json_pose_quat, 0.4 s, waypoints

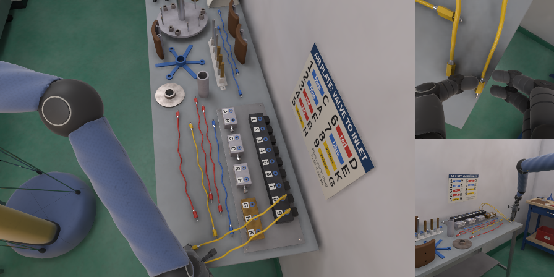R -237 -1066 9, 7 -9 -99, -78 -62 0, 20, tips 0 -22 158, 15 21 160, -15 21 160. Base. Camera -268 -1114 1041, 47 6 -88, 11 -99 -1
{"arm": {"position": [-0.237, -1.066, 0.009], "rotation": [0.023, 0.899, -0.434, 0.050], "gripper": 0.020, "thumb": [0.000, -0.022, 0.158], "index": [0.015, 0.021, 0.160], "middle": [-0.015, 0.021, 0.160]}, "base": [0.000, 0.000, 0.000]}

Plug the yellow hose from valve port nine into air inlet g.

{"arm": {"position": [-0.241, -1.067, 0.006], "rotation": [0.022, 0.908, -0.415, 0.051], "thumb": [0.000, -0.023, 0.159]}}
